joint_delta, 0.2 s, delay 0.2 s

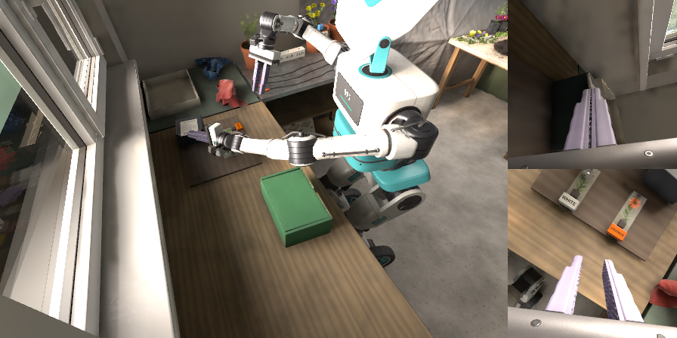R joints 113 74 -82 120 -74 93 15, 406 -282 192, 28 19 -94, 57 -82 0, 30. L joints 89 -7 -123 52 -29 -21 45, 721 -195 93, 74 -65 -15, 1 -22 98, 0. Torso joints 209. Base. Camera 540 744 818, -4 -68 -73, -98 17 -10

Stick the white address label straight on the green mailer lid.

R493468499514489486552470 L536505490526550504478499 B500500500
